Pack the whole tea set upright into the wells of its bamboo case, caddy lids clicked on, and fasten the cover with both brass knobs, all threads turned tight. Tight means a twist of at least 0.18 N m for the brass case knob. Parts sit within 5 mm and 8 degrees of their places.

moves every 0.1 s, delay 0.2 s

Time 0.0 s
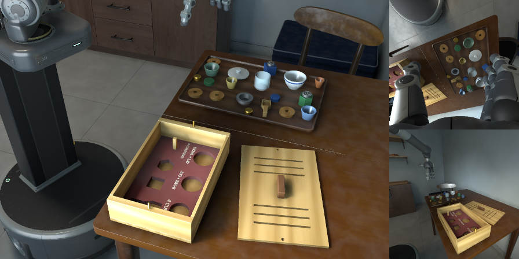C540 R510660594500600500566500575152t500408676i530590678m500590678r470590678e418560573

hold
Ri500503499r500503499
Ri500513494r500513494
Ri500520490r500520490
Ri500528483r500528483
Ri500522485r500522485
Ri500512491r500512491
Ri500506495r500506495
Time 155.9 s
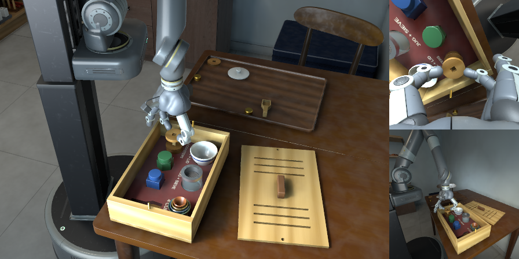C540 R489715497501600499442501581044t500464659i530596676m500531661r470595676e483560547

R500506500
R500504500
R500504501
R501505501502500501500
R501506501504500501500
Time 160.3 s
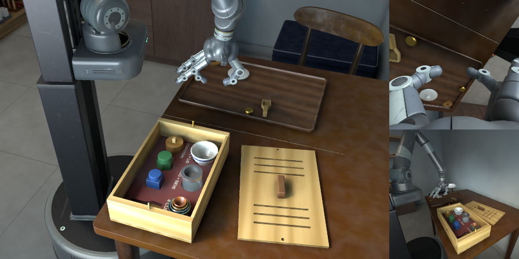C540 R521709563489599500401489494052t500461661i530625657m500537664r470624657e476559579

R502506566500475500500
R499506563500474499500
R496506559501475499500
R494507555501475500500e498508518
R494509549500476500500e499509517
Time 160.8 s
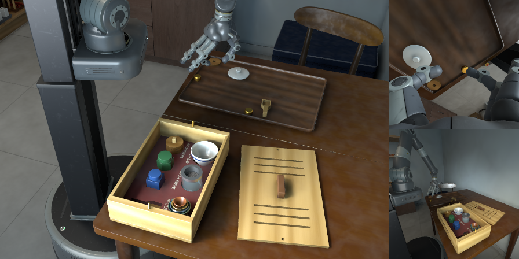C540 R522713600491599494415489448053t500461661i530625657m500537664r470624657e472563595

R493512542500478500500
R493515532501482500500
R494516522501487499500
R496515512501492499500
R498512505
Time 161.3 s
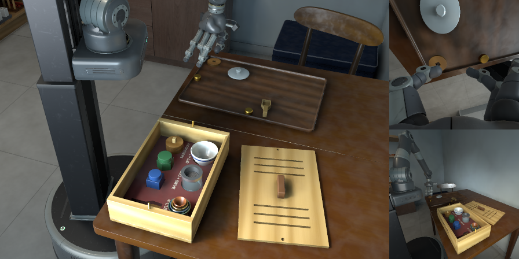C540 R519719623493599491443489419053t500461661i530624657m500537664r470624657e472569605

R500507500
R501502499500500500500
R500500500
hold
hold
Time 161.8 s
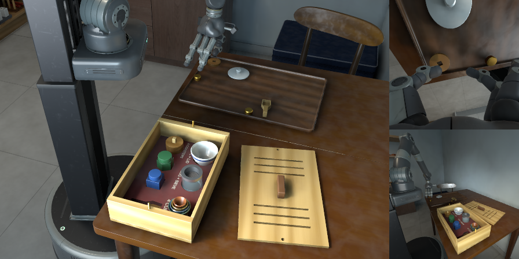C540 R518724625495599491447489416053t500461661i530624657m500537664r470624657e473572609

hold
R500507500t500502499m500499500
R500515500t500503499i500498502m500494499r500498502
R500518500t500502498i500500499m500497496r500501500
R499515500t500502500i500499501m500496499r500499501
R499511499t500506498i500496503m500492497r500496503
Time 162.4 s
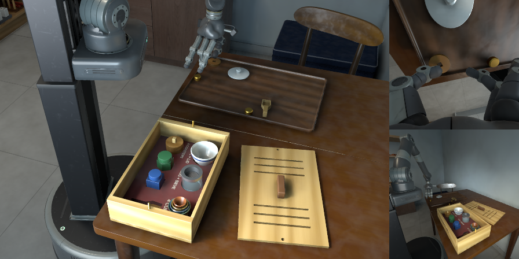C540 R518727625494599491447489416050t500462661i530624657m500536664r470624657e475574610

R499508499t500499501i500502498m500500499r500500499
Rt500502500i500501499m500493495r500500499
R499504497t500496502i500505496m500504499r500506495
R499504493t500496502i500505496
R499504487t500495503i500505496
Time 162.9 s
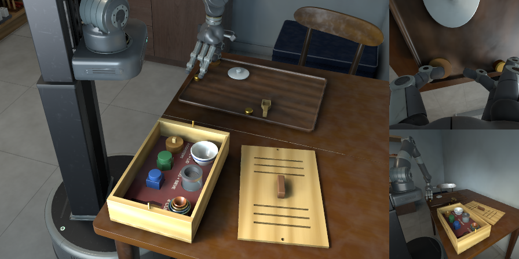C540 R518732626495600492447490416038t500468656i530619662m500529660r470618662e477576612

R500504484499500501500
R500504484t500496503
R500504484
R500504483t500496503
R500504483t500497504
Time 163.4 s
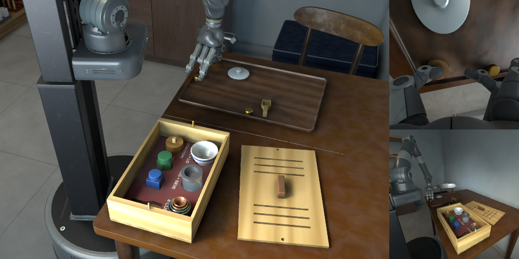C540 R518732620496600492448491415044t500465656i530624658m500533660r470624657e479575609

R500504483
R500505485
R500505487t500500503
hold
R499504495t500501503
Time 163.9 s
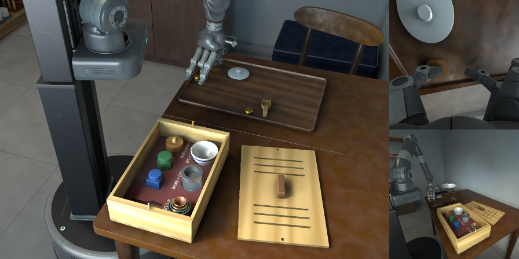C540 R519731613496600493448492415047t500462657i530624657m500533660r470624657e480574605

R498498498
R499490499
R500483499
R500480500t500501499
R500487500t500501498
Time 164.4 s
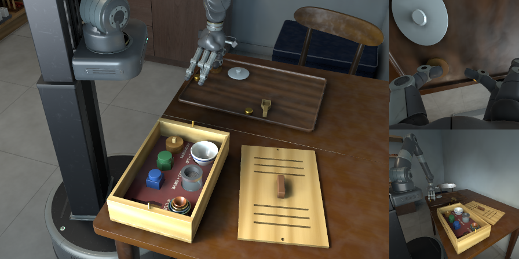C540 R519729611495600492447490416046t500464660i530624657m500533660r470624657e479572604

hold
R500500500
Rt500500499
R500498501500501500500t500497503m500506506
R504492506502505499500t500495505
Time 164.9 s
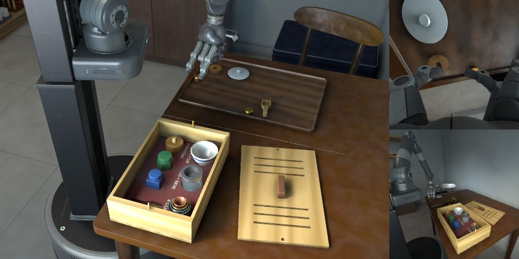C540 R519724611495599491447490416045t500465659i530624657m500533660r470624657e476569603

R507487513504510497500
R509488518506513496500m500501501
R510493520506514495500
R507503513504510497500
R502509505
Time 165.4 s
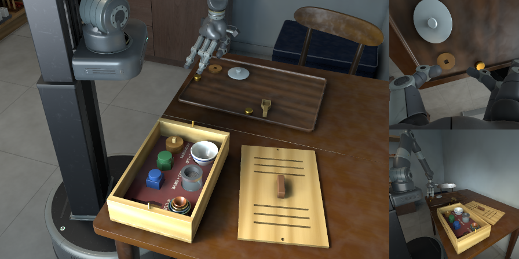C540 R521719616497600497436496423056t500460663i530624657m500539665r470624657e473567601

R501508500500501499500
hold
hold
hold
hold
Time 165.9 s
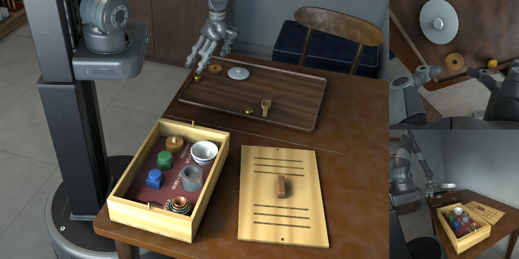C540 R523722620501600500429501429056t500460663i530624657m500539665r470624657e474568603

R499509500
R499518500500502500500
R500520499
R500517499500502500500
R499513499
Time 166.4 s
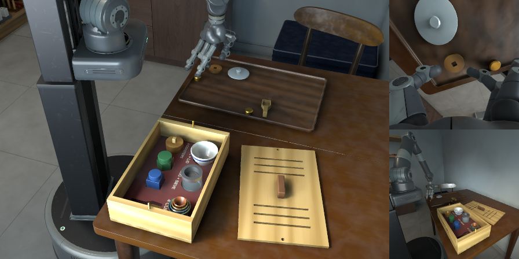C540 R523727620501600500428501430056t500460663i530624657m500539665r470624657e476571604

R500509500500501500500
R500504500
hold
hold
R500501500t500506495m500494495
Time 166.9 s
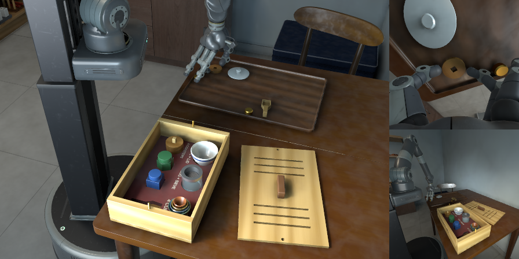C540 R523732620500600500427500432056t500460663i530624657m500539665r470624657e480574607

R500502500
R500502500t500505495
Rt500500499m500501501
R500501500t500500502i500498502m500496500r500499501
Ri500496504r500497503
Rt500501501m500495498r500496503
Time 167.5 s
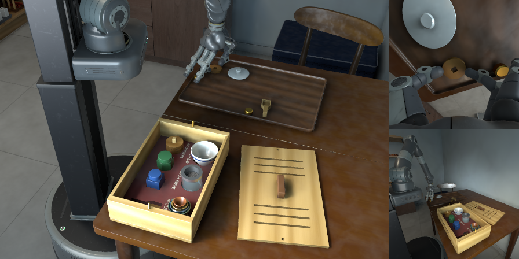C540 R523733620500600500427500432046t500464658i530624657m500534661r470624657e481575607

Ri500497503r500496503
Ri500498502m500496497r500497502
R500499500t500503497m500495497r500495504
R501491499500501500500m500495498r500495504e498493493
R501482496500502500500t500503497e492487489
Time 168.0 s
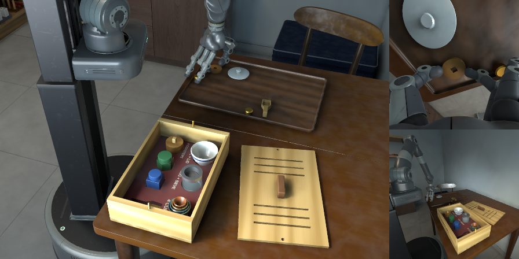C540 R523733620501600500427501432046t500464660i530620661m500533660r470619661e481575607

R501474489500505500500t500503498i500499501r500497502e485483487
R501472482500509500500t500504498m500494498r500497502e483481485
R503476470500514500500i500498502m500493498r500496502e488483482
R504482459500518500500i500497502r500496502
R502487452500521501500t500505498i500497502m500492497r500496503
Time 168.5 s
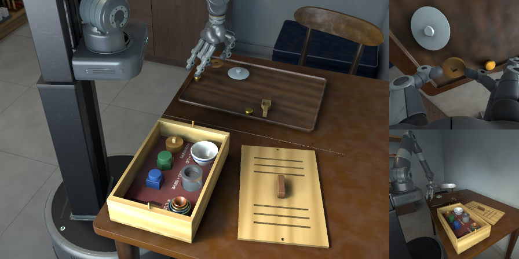C540 R523722615501600500422501438045t500464658i530619662m500532660r470613666e475568601

R501490448500522501500t500506498i500497502m500491497r500497503
R499491445500521500500i500495504m500490497r500496503
R497491442499521500500t500507498i500493504m500489496r500496502
R494491439499521500500
R491492437499521500500t500508497i500498501m500488495r500497502
